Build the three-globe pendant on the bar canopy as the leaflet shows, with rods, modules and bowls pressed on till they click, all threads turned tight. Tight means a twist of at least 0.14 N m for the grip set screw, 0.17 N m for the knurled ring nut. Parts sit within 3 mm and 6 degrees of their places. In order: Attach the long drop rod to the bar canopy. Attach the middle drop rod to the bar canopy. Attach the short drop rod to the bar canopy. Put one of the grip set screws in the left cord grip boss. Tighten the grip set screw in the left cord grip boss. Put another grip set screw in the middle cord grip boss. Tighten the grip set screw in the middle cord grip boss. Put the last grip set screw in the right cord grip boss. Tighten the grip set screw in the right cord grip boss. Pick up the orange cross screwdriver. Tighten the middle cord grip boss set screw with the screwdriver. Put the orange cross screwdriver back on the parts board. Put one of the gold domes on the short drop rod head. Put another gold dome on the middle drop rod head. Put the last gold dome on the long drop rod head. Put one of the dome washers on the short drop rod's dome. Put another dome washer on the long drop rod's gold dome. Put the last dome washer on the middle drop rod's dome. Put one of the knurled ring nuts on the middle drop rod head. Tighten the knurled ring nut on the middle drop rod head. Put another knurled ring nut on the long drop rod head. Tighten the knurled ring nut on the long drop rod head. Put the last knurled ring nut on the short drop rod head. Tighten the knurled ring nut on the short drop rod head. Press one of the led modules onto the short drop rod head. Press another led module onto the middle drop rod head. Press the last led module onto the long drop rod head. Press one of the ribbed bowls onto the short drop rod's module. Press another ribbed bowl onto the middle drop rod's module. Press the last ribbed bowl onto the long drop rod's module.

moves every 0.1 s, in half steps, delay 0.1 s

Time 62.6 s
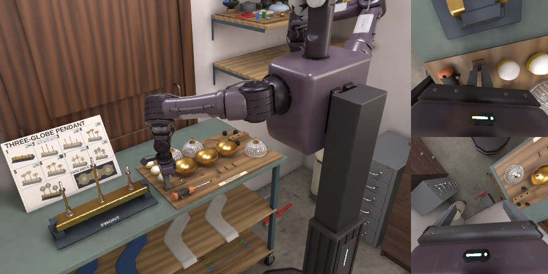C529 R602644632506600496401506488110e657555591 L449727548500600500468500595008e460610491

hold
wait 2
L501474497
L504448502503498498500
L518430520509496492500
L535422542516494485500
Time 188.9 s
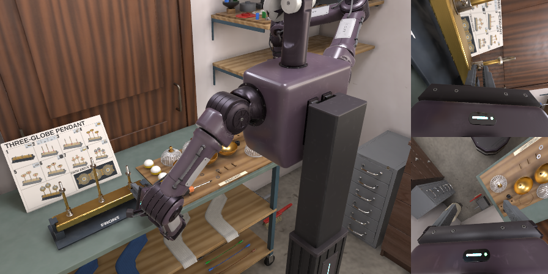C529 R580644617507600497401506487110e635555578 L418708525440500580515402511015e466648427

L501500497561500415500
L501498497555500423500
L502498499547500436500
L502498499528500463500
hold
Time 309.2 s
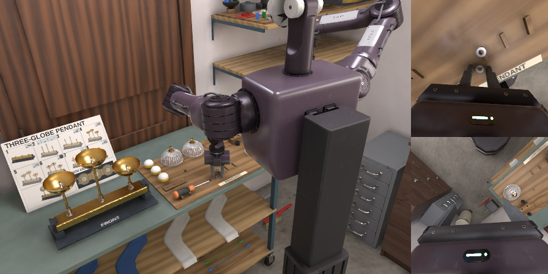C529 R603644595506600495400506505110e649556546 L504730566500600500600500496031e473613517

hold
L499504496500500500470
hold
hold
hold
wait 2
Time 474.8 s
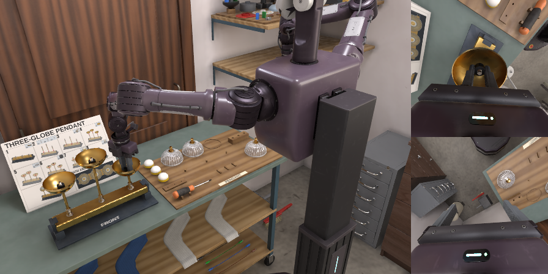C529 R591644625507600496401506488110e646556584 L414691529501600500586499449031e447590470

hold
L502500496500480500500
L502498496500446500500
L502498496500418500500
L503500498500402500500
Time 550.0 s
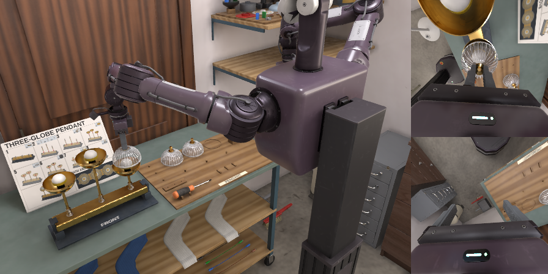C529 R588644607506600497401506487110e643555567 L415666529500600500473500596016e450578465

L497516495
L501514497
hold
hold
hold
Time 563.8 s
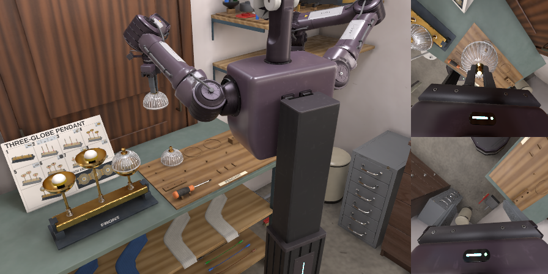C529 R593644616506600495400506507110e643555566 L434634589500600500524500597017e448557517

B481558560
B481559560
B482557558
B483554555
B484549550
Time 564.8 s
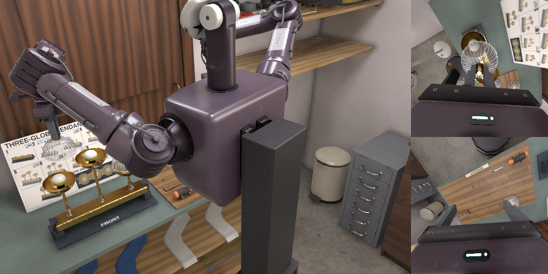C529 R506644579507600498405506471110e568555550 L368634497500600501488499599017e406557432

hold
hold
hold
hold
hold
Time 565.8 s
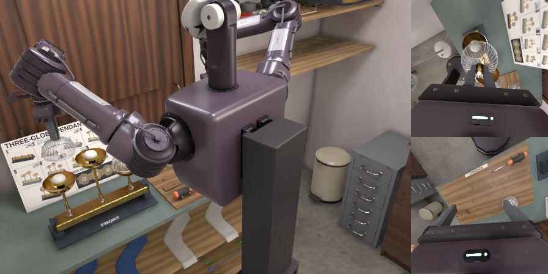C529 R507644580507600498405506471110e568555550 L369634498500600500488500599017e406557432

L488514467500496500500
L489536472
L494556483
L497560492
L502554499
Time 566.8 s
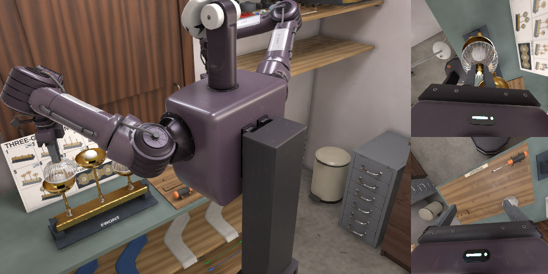C529 R507644580507600498405506471110e568555550 L367653494500600500486500599017e400565427

hold
hold
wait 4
L499498496
hold
hold
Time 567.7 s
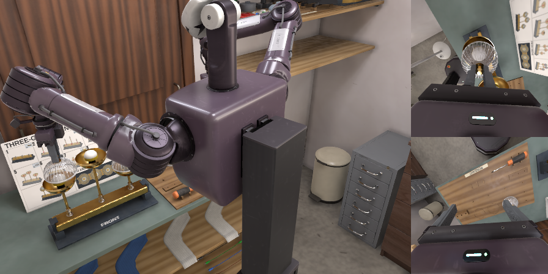C529 R507644580507600498405506471110e568555550 L367653494500600500486500599017e400565427

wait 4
L493508493
L485516488501498497500
L487518492
L494516494
L499514496
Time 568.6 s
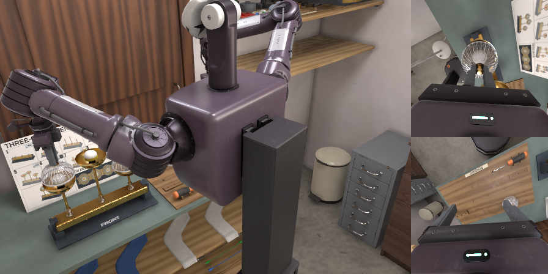C529 R507644580507600498405506471110e568555550 L364657492501600500485500599017e399568428

L502512496
L503506498
hold
hold
L502506496
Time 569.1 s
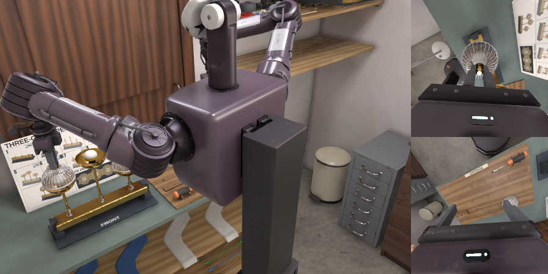C529 R507644580507600498405506471110e568555550 L364659492501600500485500599017e398568427

L502514496
L502520496
L502526496e492524510
L501526494
hold
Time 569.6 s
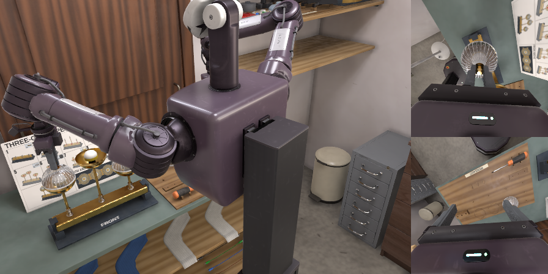C529 R507644580507600498405506471110e567555550 L364659493500600501485499599017e398570428

L501524494
hold
hold
hold
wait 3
L501510494
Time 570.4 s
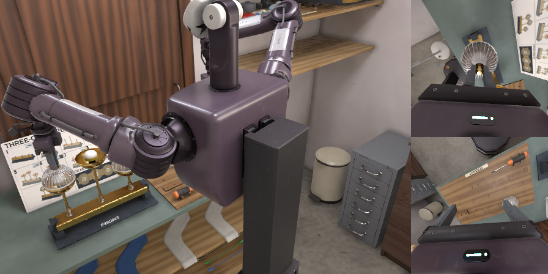C529 R507644580507600498405506471110e567555550 L364659493500600501485499599017e398570428

L501496494
L501494494
L504492495
hold
hold
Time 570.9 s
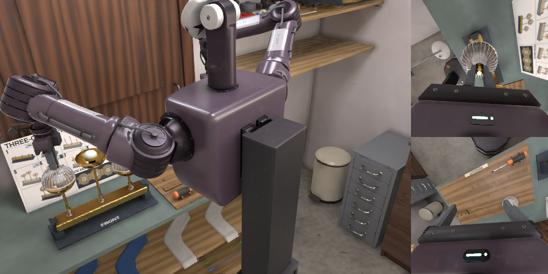C529 R507644580507600498405506471110e568555550 L364659493501600501485500599017e398570427

hold
hold
L502496496
L502500496
hold
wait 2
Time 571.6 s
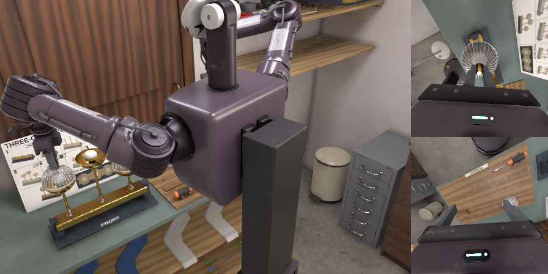C529 R507644580507600498405506471110e568555550 L364659493501600501485500599017e398570427

hold
hold
L502502496
hold
hold
L501504494499500498516
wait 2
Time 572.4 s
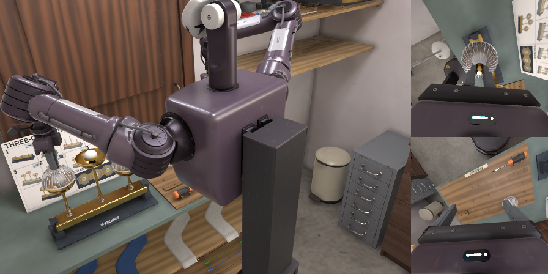C529 R507644580507600498405506471110e568555550 L364659493501600501485500599017e398570427

L502502496
hold
hold
hold
hold
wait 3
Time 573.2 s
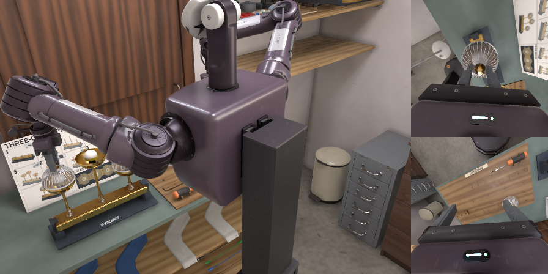C529 R507644580507600498405506471110e568555550 L364660492502600500485500599033e398570428

L502498499
hold
L502498496
hold
L501496497
L501482497
L501468497501500502504
L503454498
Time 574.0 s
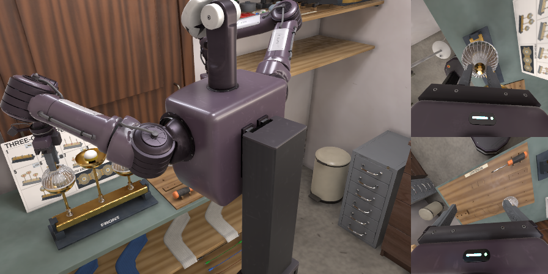C529 R507644580507600498405506471110e568555550 L364658492502600500485500599033e398570428

L506450498500502500500
L512462507500504500500
L518482512498504501500
L511492510
hold
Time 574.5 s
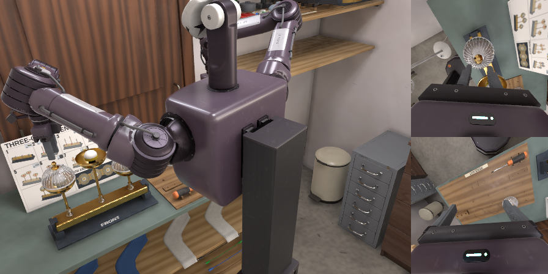C529 R507644580507600498405506471110e568555550 L366648494501600500488500599037e400565428

hold
L501500494
hold
hold
hold
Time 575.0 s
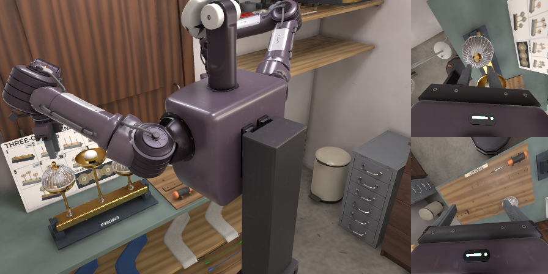C529 R507644580507600498405506471110e568555550 L366648495501600500488500599037e400565429

hold
B501498497
B503491487
B506481472
B509472458
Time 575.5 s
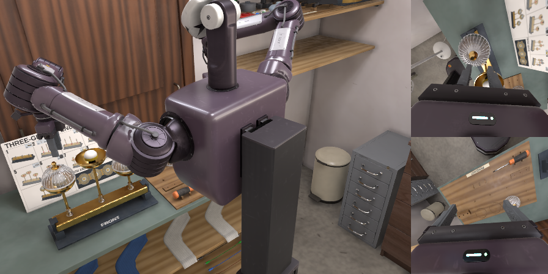C529 R511644581507600498404507474110e570555550 L368648500501600500490500600037e401565432

B511464447
B513457438
B514453432
B514452430
B513453431
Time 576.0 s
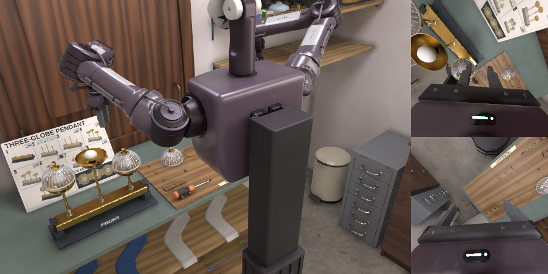C529 R557645601506600496400506496110e604555556 L399648555501600499514501599037e413565476

B512455434
B511460440
B510467450
B508475462
B506483475
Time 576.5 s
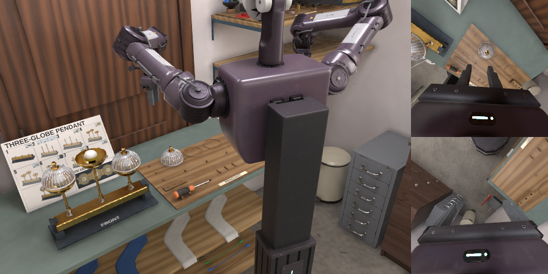C529 R608645607504600494402505520110e646555551 L444648600500600499537501593037e440565525

B503493489
hold
hold
hold
hold
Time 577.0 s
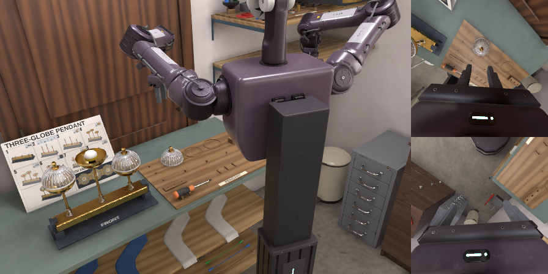C529 R609644606505600495403506522110e648555551 L445648602501600500538500592037e442565528

hold
hold
hold
hold
hold
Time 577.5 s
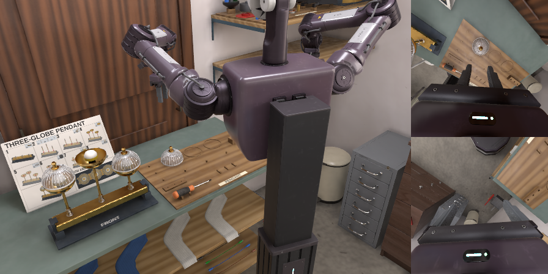C529 R611644607505600494403506522110e649555551 L446648603500600499538500592037e443565528

L499524496
L503552498
L504578499500502500500
L504596499
L505604497
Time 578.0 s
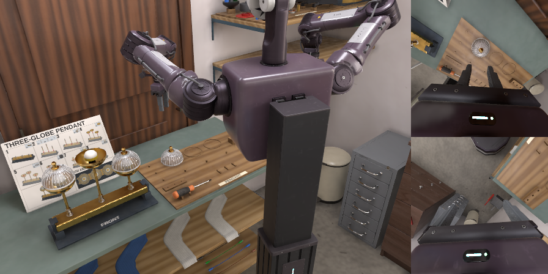C529 R611644607505600494403506522110e648555551 L447662603500600499539501592037e441570530

L505602497e494564520
L503602498503502501500e498572523
L503602498e500574519
L506590498
L503576498
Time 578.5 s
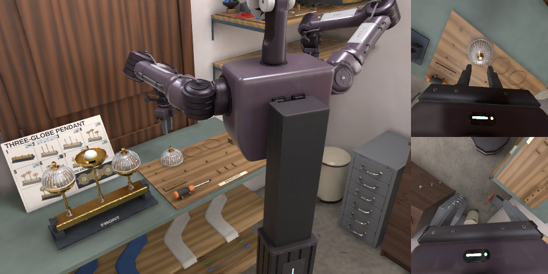C529 R610644607505600495403506522110e649555551 L448691603500600500540500592037e440588535

L503554498
L502534496
L501516497
hold
hold
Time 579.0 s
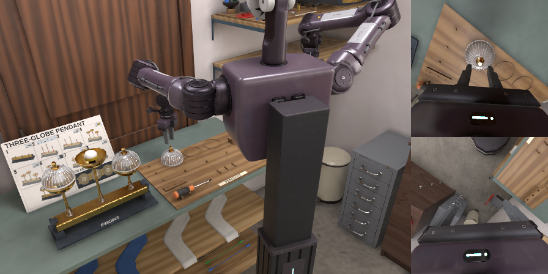C529 R610644607505600494403506522110e649555551 L449702603500600500540500592037e441596537

hold
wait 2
L502516499500502500497
L503534498
L503544498
L500542500
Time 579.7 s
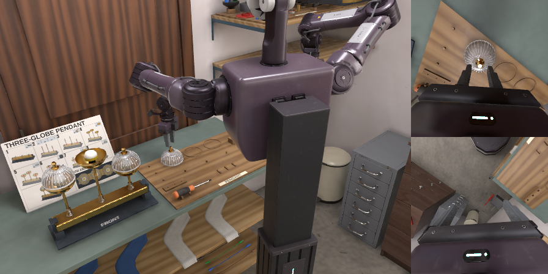C529 R610644607505600494403506522110e649555551 L449707603500600500541500591037e442598538

L499534498
L501522497
L499510496
L499502496
hold
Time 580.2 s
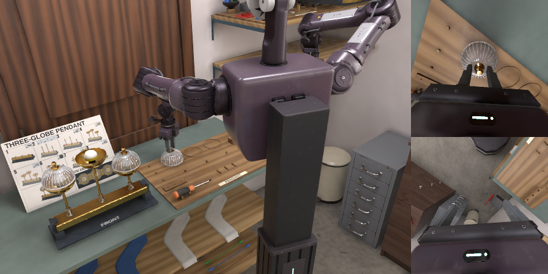C529 R610644607505600494403506522110e649555551 L449714603500600500541500591034e445604540

L501498497500500500467
hold
hold
hold
hold
hold
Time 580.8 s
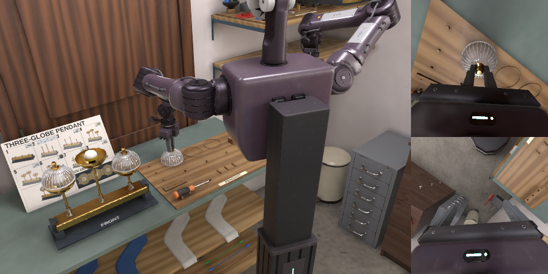C529 R610644607505600494403506522110e649555551 L449714603500600500541500591017e445604540

hold
hold
L498476497
L501450497
L503422498
L509404496
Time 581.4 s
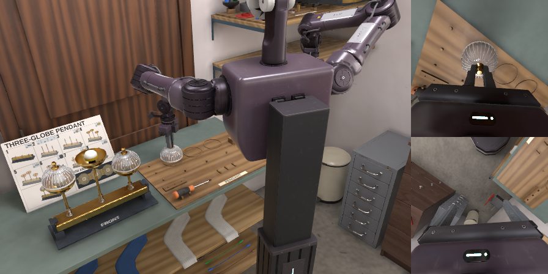C529 R610644607505600494403506522110e649555551 L450707603500600500541500591017e443600539

L511396495
L514396496
L517396496
L518394498499498498500
L517394496e511446495
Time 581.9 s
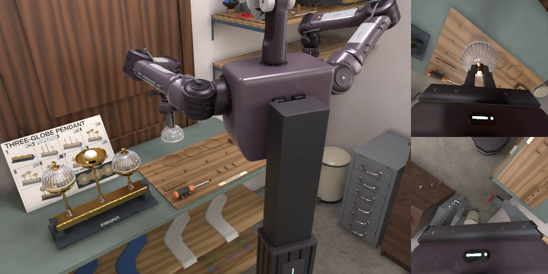C529 R610644607505600494403506522110e649555551 L453678603500600500541500591017e439586534

L519396497e519438497
L521396496e528428496
L520398494500498500500e533430495
L521398496e537432495
L519402497e543436496
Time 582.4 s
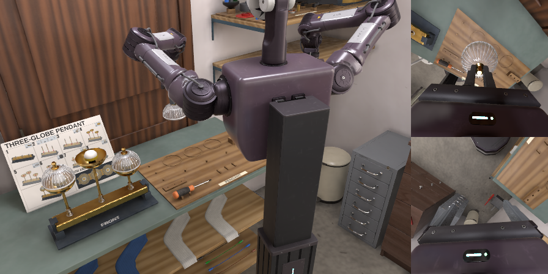C529 R610644607505600494403506522110e649555551 L459649603500600500539500592017e443568530

L515420497e541448497
L509444496e532468501
L505472497
L501492497
hold
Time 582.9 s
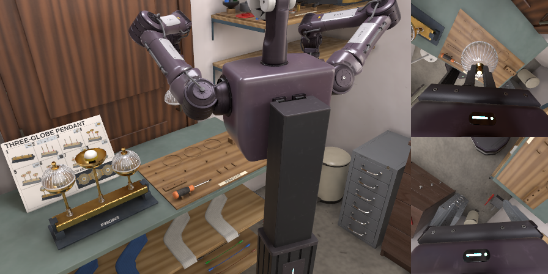C529 R611644607505600494403506522110e648555551 L462634603500600500539500592017e451555528

hold
hold
B498504507
B495510520
B492517535
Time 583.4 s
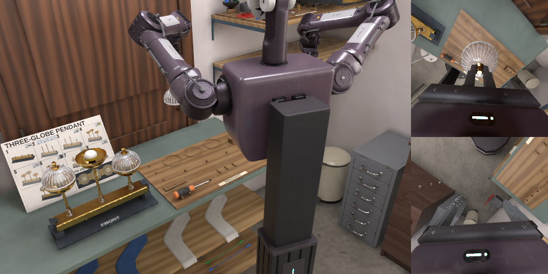C529 R607645608504600494402505519110e645555552 L459634600500600500537500593017e448555524

B489523548
B487529558
B485532564
B483534569
B482534571
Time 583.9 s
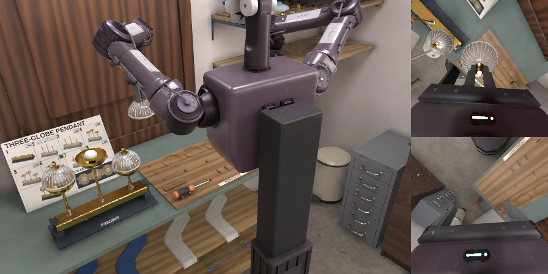C529 R567644605506600496400506499110e621555558 L423634567501600500518500598017e432555496

B483533568
B484531564
B486527557
B489522546
B493517534
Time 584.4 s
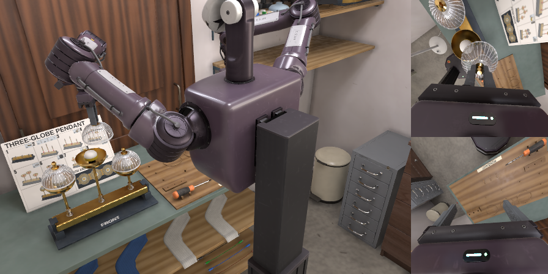C529 R523644590507600498403506475110e586555559 L393634519501600501493499600017e418555451

B496510520
hold
hold
hold
hold
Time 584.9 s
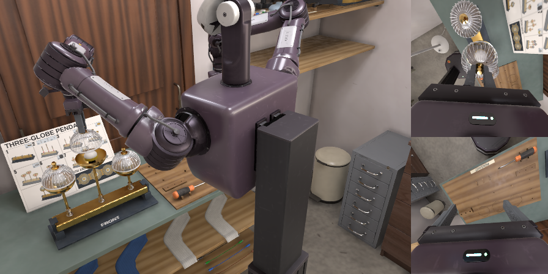C529 R516645588507600497405506470110e576555558 L389634510500600500488500599017e416556439

L499498491500498500500
hold
hold
L501498497
hold
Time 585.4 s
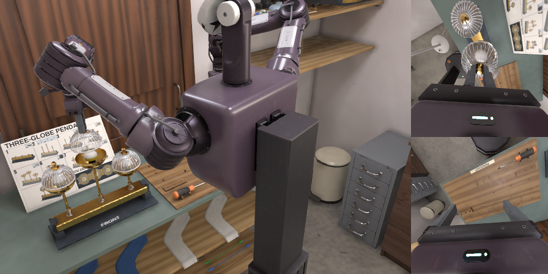C529 R515644587507600498405506470110e576555558 L389634509500600500487500599017e416555439

hold
L511514502
L520530506500498500500
L520532506
L515522505
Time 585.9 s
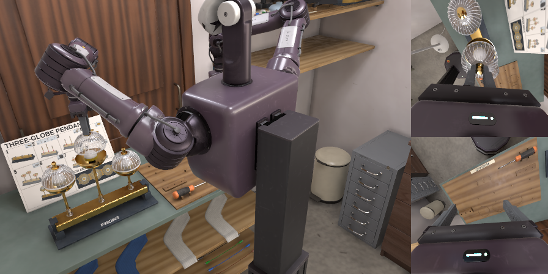C529 R515644587507600498405506470110e576555558 L392638511500600500487500599017e416557440

L508510502
hold
hold
hold
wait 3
L490508492
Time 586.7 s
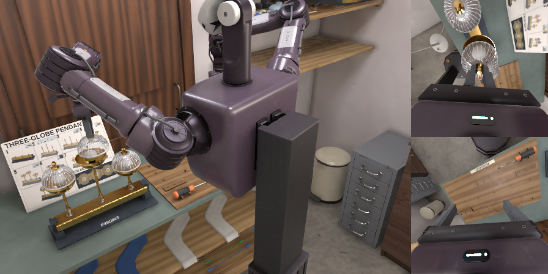C529 R515644587507600498405506470110e576555558 L393640512500600500487500599017e415558441

L479516490
L482518490
L491516494
L498514494
L501512494
